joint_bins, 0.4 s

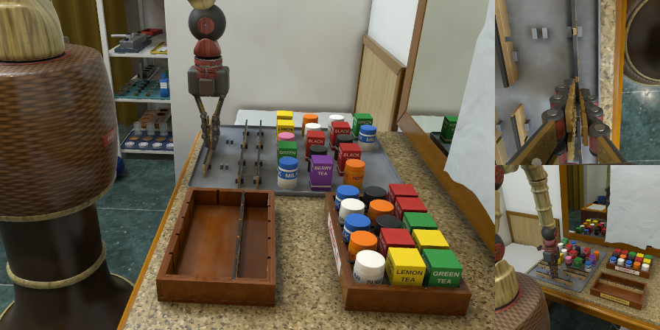R joints -10 18 43 108 1 10 93, 432 72 45, 1 0 -100, -100 -10 -1, 3. Torso joints 266. Base. Camera 658 -889 459, -12 89 -44, 99 15 2

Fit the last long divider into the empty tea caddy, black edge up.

129 116 123 135 127 137 128 0 128 128 128 128
